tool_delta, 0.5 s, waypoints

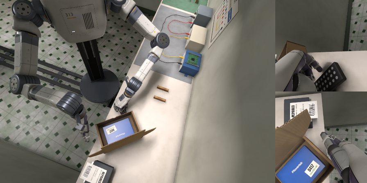R -124 724 142, 70 70 12, -54 64 -55, 29, tips 56 104 74, 27 144 97, 5 153 102, -17 145 97, -40 123 85. L -18 902 298, 14 94 -31, 91 0 42, 35, tips 15 -12 124, 15 -80 125, 6 -43 74, -10 -40 66, -21 -39 60. Base. Camera 1720, 9 90 43, 99 -10 0

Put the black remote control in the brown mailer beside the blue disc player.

R500500500500500500499t500500500r499500501 L502500506500500500494t499495500i500503500m500500500r500500500l500499500 B500500500
